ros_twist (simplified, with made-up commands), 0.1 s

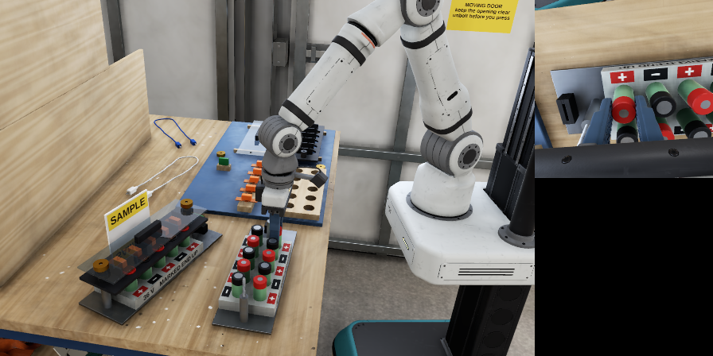R 492 187 70, 0 0 -100, 22 98 0, 25. Camera 550 1066 667, -4 -88 -47, -100 3 2

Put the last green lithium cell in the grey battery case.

twist: {linear: {x: 0.000, y: -0.001, z: -0.008}, angular: {x: 0.00, y: 0.00, z: 0.00}}
gripper: {position: 0.000}
